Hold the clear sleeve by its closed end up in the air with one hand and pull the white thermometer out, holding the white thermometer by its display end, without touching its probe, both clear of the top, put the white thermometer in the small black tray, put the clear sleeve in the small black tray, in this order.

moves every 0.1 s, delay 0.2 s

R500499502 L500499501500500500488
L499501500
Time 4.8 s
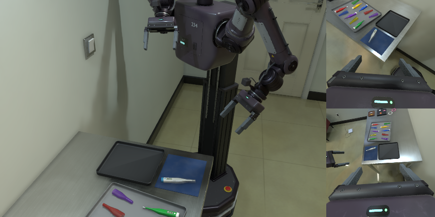C532 R499610535492573432403510521110e460545642 L564661477436573478470503595110e572547490

L496503497500501500475e505498501
L491507492500503500500e506499500
L486512486500505500477
R501500501 L481518480501507500500
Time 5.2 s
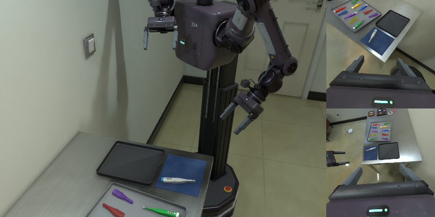C532 R499610536492573432403510521110e460545642 L562663475435573479472503596085e574547490

L476523475501508500487
L472525471500509499500
L471526469500509499488
L472526470501509500500
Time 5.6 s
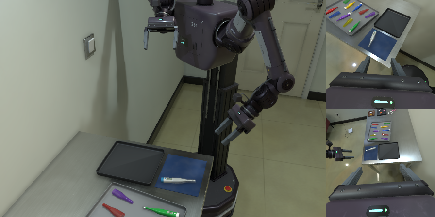C532 R499610535492573432403510521110e460544642 L552674463433574488485502599060e573554484

L473525471501509500500
L476522474500508499500
L480518479500507499500e500522489
L486513486500505500500
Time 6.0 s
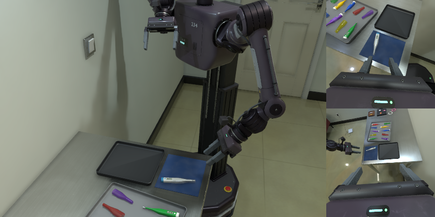C532 R499610535492573432403510521110e460544642 L539685449433574499498500600048e572565477

L492507492500503500500
L496503497
L499500500
R500500502 L500499501
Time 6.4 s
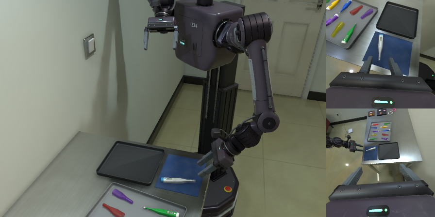C532 R499610535492573432403510521110e460545642 L535690444433574503504500600048e573570475

hold
hold
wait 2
L501498503
hold
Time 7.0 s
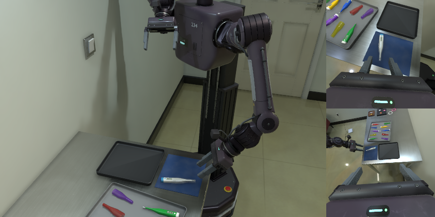C532 R499610535492573432403510521110e460545642 L535690444433574503504500600048e573570475

hold
L499499502500500500491
L498502501
L496506501500500500482
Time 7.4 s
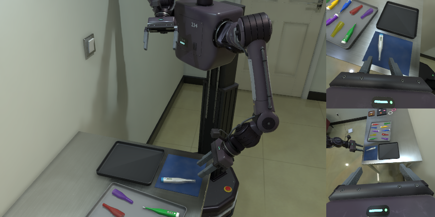C532 R499610535492573432403510521110e460545642 L535689445433574503504500600048e572570475

L492512501
L488518501499500500500e481519495
L488519501e467523497
L489517502e466525499
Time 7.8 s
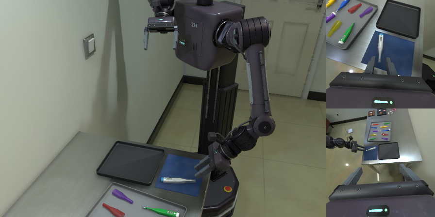C532 R499610535492573432403510521110e460545642 L531695445433574502504500600030e569575473

L492511502e477519500
L495507502e488513500
Le494507500
L501500502
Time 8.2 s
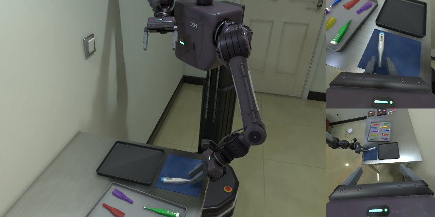C532 R499610535492573432403510521110e460545642 L527701445433574502504500600030e558583473

hold
L500499501500500500470
hold
hold
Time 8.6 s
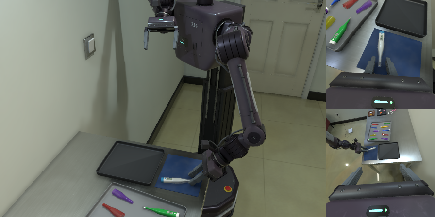C532 R499610535492573432403510521110e460545642 L528701445433574502504500600030e558584473

hold
hold
hold
hold
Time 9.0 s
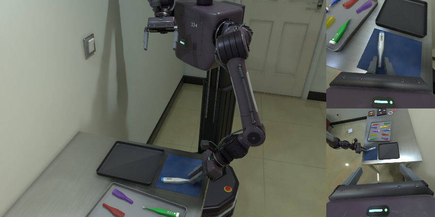C532 R499610535492573432403510521110e460545642 L528701445433574502504500600010e558584473

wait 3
R500502499500499501494 L500495502
R500505495501497502489 L500490502e491496504
R499510488502494503500 L499483502e484494507
R499515481502491503483 L498476504499501500500e482488510
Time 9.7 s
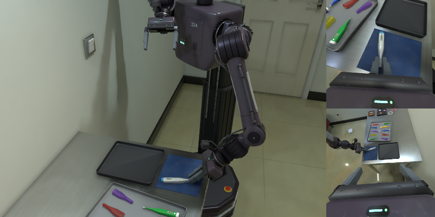C532 R499611535492573433402509520110e460544640 L528700445433574502503500600009e556582474

R499520474503487505500 L494468507497503501500e484479513
R498523470503485506495 L489463512496506501500
R498525468503484507500 L484464520493510501500
R497526468503483507494 L480468525491512501500
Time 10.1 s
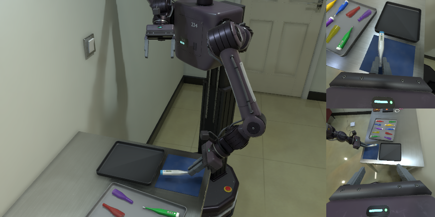C532 R498619524498576435400501504088e458546627 L526688447433574502507503600009e549573480

R496526468502482506500 L479472526491513501500
R495525469501482505494 L480475524492512501500
R495524471500482504500e497515474 L483479521493510502500
R495522473498482503495e496516477 L488484517494508501500
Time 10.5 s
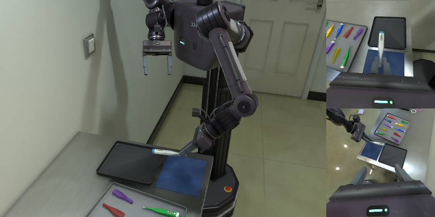C532 R497630509507579439403492478076e456552612 L517675457433574505524516596009e540563491

R494520476497481502500 L493489511496506501500
R493519478497481502494 L495493507498504501500
R492519480496482501500 L497497504
R492518481495482499494
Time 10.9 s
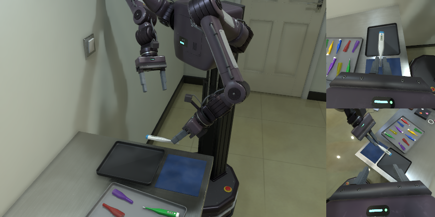C532 R494641497521579442413487452065e455559603 L512669462432573506534524591009e537559496

R492517483495482499500
R492516483495482499495
R492516484495482499500 L501499502
R492517484496482499494
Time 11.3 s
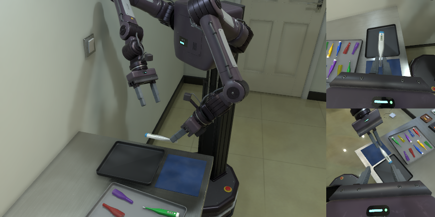C532 R490649488537575445430483431054e452569596 L511669463432573507535524591009e537559496

R492516484496483499500
R492515485496484499500
R493513489496486499500
R495510492496489499500
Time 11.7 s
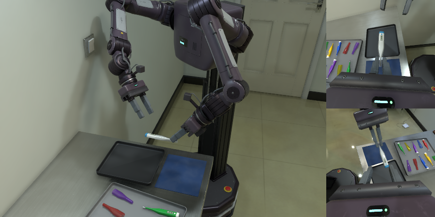C532 R487657480552571453451480415048e454579587 L511669463432573507535524591009e537559496

R496507495498492500500
R498503497499495500500
hold
hold
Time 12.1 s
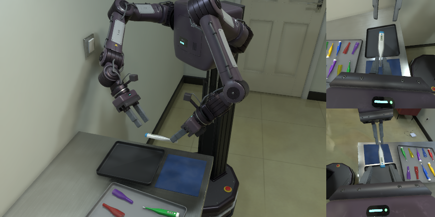C532 R484661476560569459465477409048e457586581 L511669463432573507535524591009e537559496

hold
hold
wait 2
R500499503
hold
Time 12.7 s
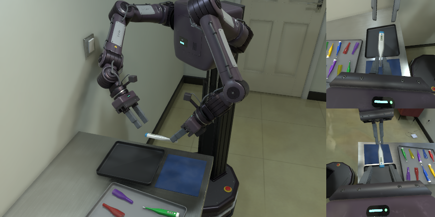C532 R484661475560569459465476409048e457586581 L511669463432573507535524591009e537559496

hold
R501499502
hold
R501499502499500500495
R502501500
R504503498500500500490
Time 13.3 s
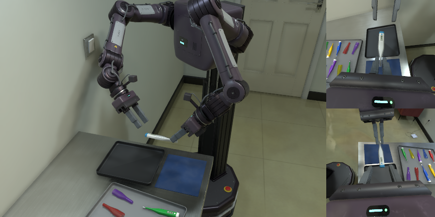C532 R484661476560568459465476409048e457586582 L511669463432573507535524591009e537559496

R508508496
R511512493500499501500
R510512493
R510510494
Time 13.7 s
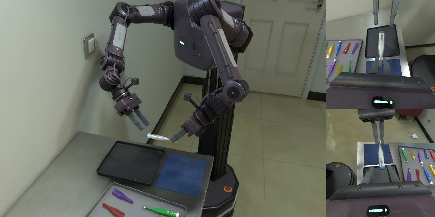C532 R487665473560569459466476409038e459589578 L511669463432573507535524591009e537559496

R508507497499500500500
R504504499
R502501501
hold
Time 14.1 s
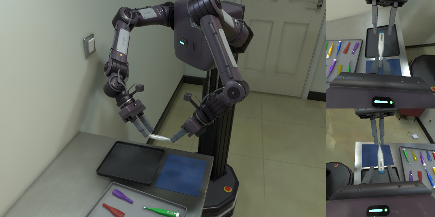C532 R491669470560569459467475409038e461592576 L511669463432573507535524591009e537559496

R501499501500500500462
hold
hold
hold
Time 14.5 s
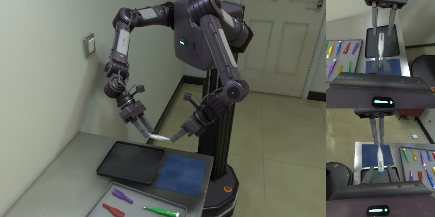C532 R491669470560569459467475409038e462592575 L511669463432573507535524591009e537559496

hold
hold
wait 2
R496498504
R492499505
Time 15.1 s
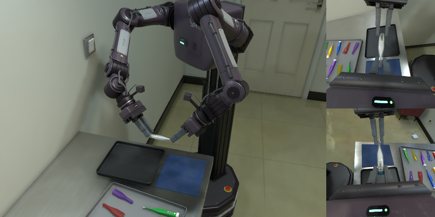C532 R491669470560569459467475409018e462592575 L511669463432573507535524591009e537559496

R486499507
R479499510
R470499513
R465500515
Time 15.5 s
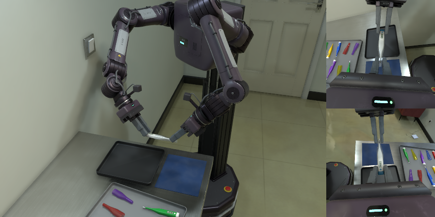C532 R486669472560569459467475409018e459592577 L511669463432573507535524591009e537559496

R463500516
R464500516
R466503513501503499500
R470507511502508498500
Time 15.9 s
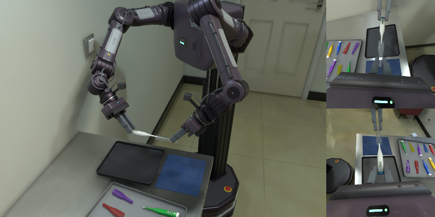C532 R469669478560569459467475409018e455593582 L511669463432573507535524591009e537559496

R482511505504512497500
R494514499505515497500
R500515496505517497500
R500515496505517497500
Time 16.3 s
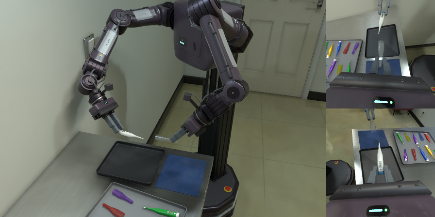C532 R461674479556569453451482415018e452596585 L511669463432573507535524591009e537559496

R499515496506517496500
R499516497505517496500
R500516497505516497500
R500517497505515497500
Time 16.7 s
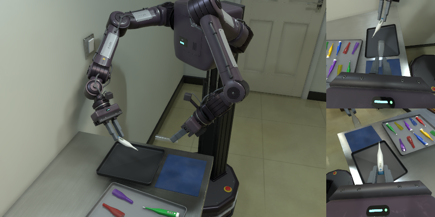C532 R460681477547570446429492430018e451600586 L511669463432573507535524591009e537559496

R502519495504512498500
R503521495502508499500
R502516497501504499500
R501511499
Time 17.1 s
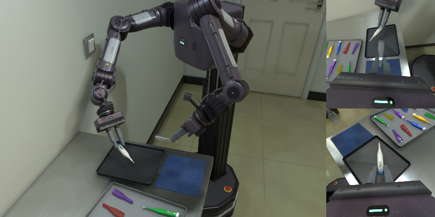C532 R461690474539572442418499443018e453605584 L511669463432573507535524591009e537559496

hold
R501500502
hold
hold
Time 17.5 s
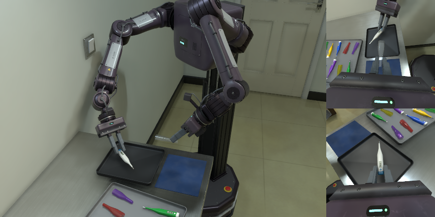C532 R461693474539572442417500444018e454607583 L511669463432573507535524591009e537559496

R500503502
R500508501
R500512501
R500513501
R501512502
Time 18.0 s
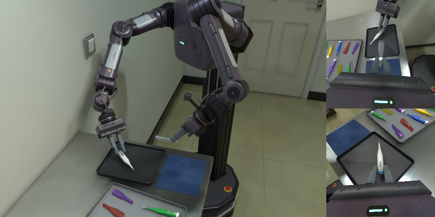C532 R461696473539572442417500444018e455610582 L511669463432573507535524591009e537559496

R501507502500500500520
R500503502
hold
hold
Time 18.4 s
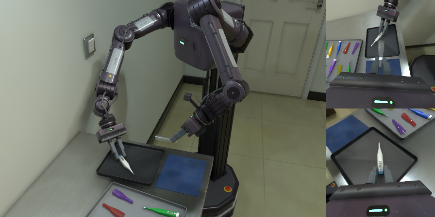C532 R461701473539572443417500444018e457613581 L511669463432573507535524591009e537559496

R501499502
hold
hold
hold
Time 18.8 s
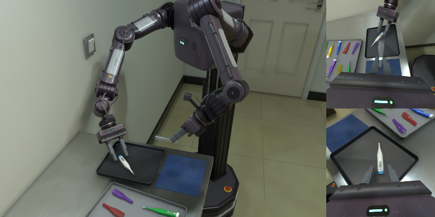C532 R461701473539572443417500444038e457614581 L511669463432573507535524591009e537559496

R500494503 L497501503501499500500
R499489504 L492504504502498499500
R496481504 L485510506504497499500
R493473504499500500525 L479515508506496499500
R486466501 L471520510508494498500e484516503
